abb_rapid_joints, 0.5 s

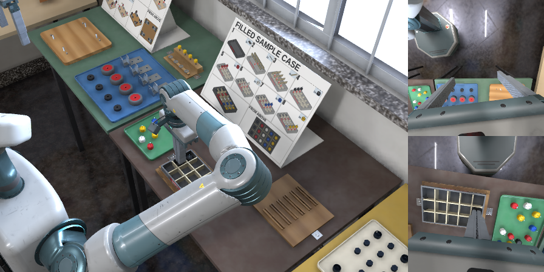R joints 124 29 -106 114 -63 80 -94, 500 -99 42, 1 0 -100, 14 99 0, 2. L joints 14 136 6 98 138 -102 10, 352 505 276, 0 0 -100, 0 100 0, 128. Torso joints 378. Base. Camera -54 -776 1093, 47 49 -74, 71 -70 -1
T_ROB_R: MoveAbsJ [123.6,29.3,-105.7,113.8,-62.8,80.3,-93.6], vmax, fine, tool0;
T_ROB_R: g_MoveTo 1.6;
T_ROB_L: MoveAbsJ [14.1,135.5,5.7,97.7,138.2,-102.3,9.8], vmax, fine, tool0;
T_ROB_L: g_MoveTo 128.0;
Set_torso [378.4];
Set_base [0.0,0.0,0.0];

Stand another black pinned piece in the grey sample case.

T_ROB_R: MoveAbsJ [123.6,29.3,-105.8,113.8,-62.8,80.4,-93.6], vmax, fine, tool0;
T_ROB_R: g_MoveTo 23.6;
Set_base [0.0,0.1,0.0];
